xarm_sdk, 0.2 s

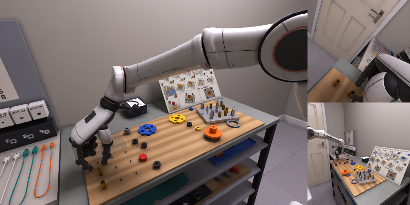R 637 322 864, 1 3 -100, 17 98 4, 12, tips 21 43 177, 22 90 178, 9 61 105, -14 57 94, -30 55 85. Base. Camera 187 414 1257, 71 -56 -42, -65 -76 -8
arm.set_servo_cartesian([637.1, 322.0, 863.6, 177.9, 0.3, 170.2])
arm.set_gripper_position(72)
arm.move_thumb(21.1, 43.1, 176.9)
arm.move_index(22.0, 90.4, 178.1)
arm.move_middle(9.3, 61.4, 105.2)
arm.move_ring(-14.2, 56.6, 94.2)
arm.move_little(-30.0, 55.2, 84.7)
base.move(0.0, 0.0, 0.0)

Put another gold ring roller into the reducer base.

arm.set_servo_cartesian([637.6, 321.9, 852.6, 178.0, 0.2, 170.2])
arm.set_gripper_position(69)
arm.move_index(21.4, 89.8, 178.0)
arm.move_middle(8.8, 62.0, 104.7)
arm.move_ring(-14.3, 56.7, 94.1)
arm.move_little(-29.5, 55.2, 84.9)
base.move(-0.1, 0.0, 0.0)
